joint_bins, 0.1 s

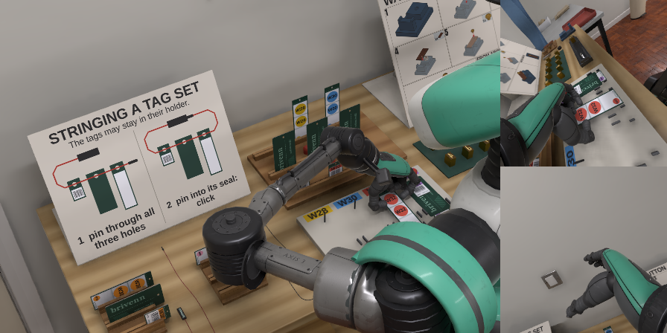R joints 95 83 -41 140 -128 75 -58, 457 -237 1324, 80 49 -34, 59 -75 31, 96, tips 15 -12 123, 21 106 124, 4 106 125, -13 107 122, -28 104 102. L joints 87 16 -94 100 99 -54 -28, 325 -140 869, -8 3 -100, 30 95 1, 20, tips 17 -22 106, 17 -70 108, 6 -44 67, -10 -42 60, -21 -40 55. Torso joints 237. Camera -266 766 1995, 54 -49 -69, -71 -70 -7

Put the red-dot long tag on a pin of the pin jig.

128 128 128 128 128 128 128 255 128 128 128 128 128 128 128 128 128 128 128 128 128 128 128 128 128 128 128 128 128 128 51 128 128 128 127 126 129 128 128 128 128 128 128 128 128 128 128
